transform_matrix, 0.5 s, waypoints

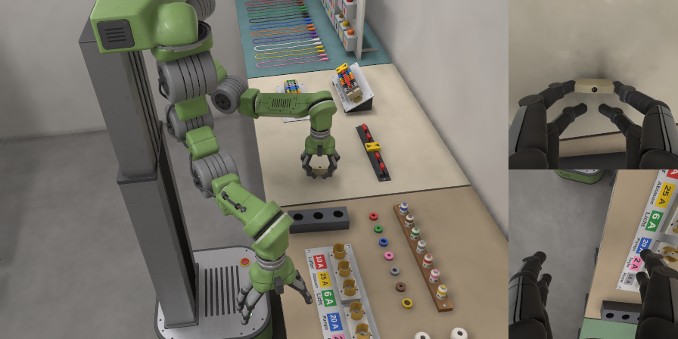R 220 -562 142, 0 0 -100, 98 22 0, 126, tips 18 -74 147, 18 74 147, -18 74 147, -18 -74 147. L 425 -20 29, 0 0 -100, 98 -21 0, 47, tips 19 33 147, 18 -30 146, -18 -16 145, -18 16 145. Base. Camera 190 -1174 1057, 2 76 -65, 99 -8 -7
right matrix: -0.216 0.976 0.001 0.220 0.976 0.216 0.004 -0.562 0.004 0.001 -1.000 0.142; gripper: 0.126; thumb: 0.018 -0.074 0.147; index: 0.018 0.074 0.147; middle: -0.018 0.074 0.147; ring: -0.018 -0.074 0.147
left matrix: 0.207 0.978 0.001 0.425 0.978 -0.207 -0.002 -0.020 -0.002 0.002 -1.000 0.029; gripper: 0.047; thumb: 0.019 0.033 0.147; index: 0.018 -0.030 0.146; middle: -0.018 -0.016 0.145; ring: -0.018 0.016 0.145
base: 0.000 0.000 0.000

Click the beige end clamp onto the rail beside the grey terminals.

right matrix: -0.216 0.976 0.001 0.220 0.976 0.216 0.004 -0.561 0.004 0.002 -1.000 0.142
left matrix: 0.198 0.980 0.001 0.425 0.980 -0.198 -0.002 -0.015 -0.001 0.001 -1.000 0.079; gripper: 0.029; thumb: 0.018 -0.020 0.116; index: 0.018 0.035 0.095; middle: -0.018 0.033 0.107; ring: -0.018 -0.034 0.107
